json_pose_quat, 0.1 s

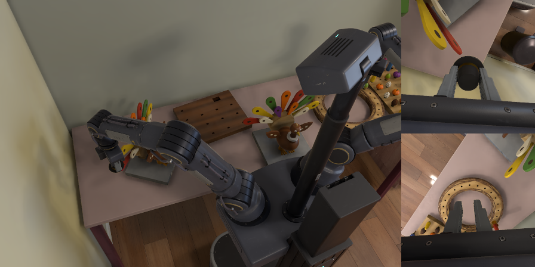R 240 -419 327, 0 0 -100, 80 59 0, 18. L 348 518 232, 0 0 -100, -99 -14 0, 33. Base. Camera -413 538 1318, 55 -25 -79, -42 -91 0
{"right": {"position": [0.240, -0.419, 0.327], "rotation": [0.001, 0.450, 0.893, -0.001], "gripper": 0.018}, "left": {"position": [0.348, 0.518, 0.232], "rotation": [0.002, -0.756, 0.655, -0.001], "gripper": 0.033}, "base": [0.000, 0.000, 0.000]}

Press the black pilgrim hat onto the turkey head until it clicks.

{"left": {"position": [0.344, 0.485, 0.275], "rotation": [-0.001, -0.736, 0.677, 0.003], "gripper": 0.000}}
